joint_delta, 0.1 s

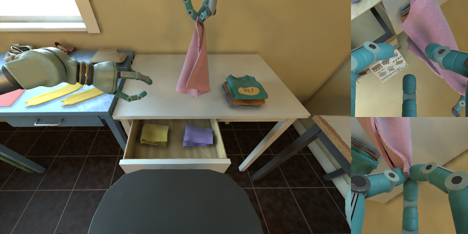R joints 128 16 -94 71 141 -113 71, 582 -67 1185, 40 4 -91, 85 36 39, 4, tips 0 -11 145, 12 1 144, -5 5 143. L joints 93 61 -86 121 116 -38 -104, 493 106 1011, 35 -82 -46, 94 31 15, 42, tips 0 29 147, 25 -15 147, -25 -15 147. Torso joints 261. Base. Head 0 49. Camera 104 2 1294, 66 0 -75, 0 -100 0

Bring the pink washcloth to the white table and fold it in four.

R499501500502499501501496t500508496i485497492m508493493 L469497508505514549504501t500500500i500500500m500500500 T501 B500500500 E499500
